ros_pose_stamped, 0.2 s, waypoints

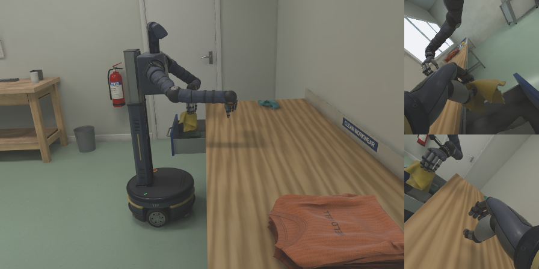R 535 -375 917, 1 37 -93, 4 93 37, 38, tips 15 20 124, 21 73 125, 4 74 125, -13 74 122, -28 76 109. L 274 -120 853, 1 -42 -91, -3 91 -42, 8, tips 16 -40 122, 21 -63 126, 3 -62 125, -13 -58 122, -28 -59 109. Base. Camera 479 -2319 1490, -5 94 -34, 100 4 -4
right_pose: {position: {x: 0.5353, y: -0.3748, z: 0.9166}, orientation: {x: 0.022, y: 0.981, z: 0.191, w: 0.000}}
right_gripper: {position: 0.0380}
right_thumb: {thumb_x: 0.0146, thumb_y: 0.0205, thumb_z: 0.1241}
right_index: {index_x: 0.0207, index_y: 0.0733, index_z: 0.1253}
right_middle: {middle_x: 0.0036, middle_y: 0.0735, middle_z: 0.1253}
right_ring: {ring_x: -0.0127, ring_y: 0.0740, ring_z: 0.1216}
right_little: {little_x: -0.0278, little_y: 0.0758, little_z: 0.1094}
left_pose: {position: {x: 0.2740, y: -0.1196, z: 0.8532}, orientation: {x: -0.014, y: 0.976, z: -0.216, w: 0.001}}
left_gripper: {position: 0.0080}
left_thumb: {thumb_x: 0.0161, thumb_y: -0.0396, thumb_z: 0.1218}
left_index: {index_x: 0.0211, index_y: -0.0632, index_z: 0.1256}
left_middle: {middle_x: 0.0034, middle_y: -0.0621, middle_z: 0.1255}
left_ring: {ring_x: -0.0126, ring_y: -0.0576, ring_z: 0.1221}
left_little: {little_x: -0.0277, little_y: -0.0586, little_z: 0.1093}
base: {forward: 0.0000, left: 0.0000, turn_left: 0.000}

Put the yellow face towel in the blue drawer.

right_pose: {position: {x: 0.5353, y: -0.3747, z: 0.9166}, orientation: {x: 0.022, y: 0.981, z: 0.191, w: 0.000}}
right_gripper: {position: 0.0379}
right_thumb: {thumb_x: 0.0148, thumb_y: 0.0211, thumb_z: 0.1241}
right_middle: {middle_x: 0.0037, middle_y: 0.0736, middle_z: 0.1253}
right_ring: {ring_x: -0.0127, ring_y: 0.0741, ring_z: 0.1216}
right_little: {little_x: -0.0278, little_y: 0.0760, little_z: 0.1094}
left_pose: {position: {x: 0.2732, y: -0.1194, z: 0.8230}, orientation: {x: -0.013, y: 0.977, z: -0.212, w: 0.002}}
left_gripper: {position: 0.0003}
left_thumb: {thumb_x: 0.0173, thumb_y: -0.0515, thumb_z: 0.1171}
left_index: {index_x: 0.0204, index_y: -0.0512, index_z: 0.1216}
left_middle: {middle_x: 0.0038, middle_y: -0.0564, middle_z: 0.1233}
left_ring: {ring_x: -0.0125, ring_y: -0.0570, ring_z: 0.1219}
left_little: {little_x: -0.0278, little_y: -0.0594, little_z: 0.1094}
